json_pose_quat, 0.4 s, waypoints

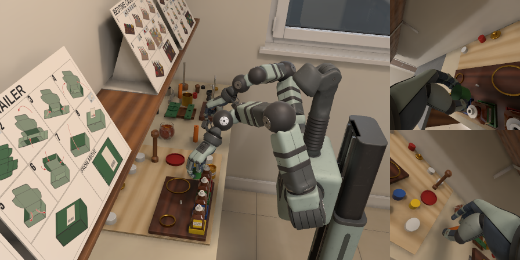R 400 -278 181, 0 1 -100, 99 -13 0, 15, tips 13 20 104, 13 58 105, 5 37 62, -8 34 55. L 421 47 154, -1 -1 -100, -65 -76 1, 26, tips 13 -19 104, 20 -58 106, 5 -57 105, -8 -36 47. Base. Camera 321 1165 977, 9 -86 -51, -99 -14 6
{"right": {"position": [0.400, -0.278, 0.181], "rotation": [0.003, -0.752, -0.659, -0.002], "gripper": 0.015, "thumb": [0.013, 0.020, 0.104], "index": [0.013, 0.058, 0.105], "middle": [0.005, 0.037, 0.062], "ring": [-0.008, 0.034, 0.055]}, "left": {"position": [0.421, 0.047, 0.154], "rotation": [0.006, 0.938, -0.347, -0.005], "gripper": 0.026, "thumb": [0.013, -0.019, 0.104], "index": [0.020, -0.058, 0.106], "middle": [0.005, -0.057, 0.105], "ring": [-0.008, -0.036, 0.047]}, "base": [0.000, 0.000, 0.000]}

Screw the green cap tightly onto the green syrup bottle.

{"right": {"position": [0.401, -0.277, 0.181], "thumb": [0.012, 0.020, 0.104], "index": [0.012, 0.058, 0.105]}, "left": {"position": [0.391, 0.037, 0.150], "rotation": [0.007, 0.956, -0.294, -0.006], "gripper": 0.011, "thumb": [0.015, -0.038, 0.099], "index": [0.018, -0.046, 0.102], "middle": [0.005, -0.048, 0.101], "ring": [-0.008, -0.035, 0.048]}}
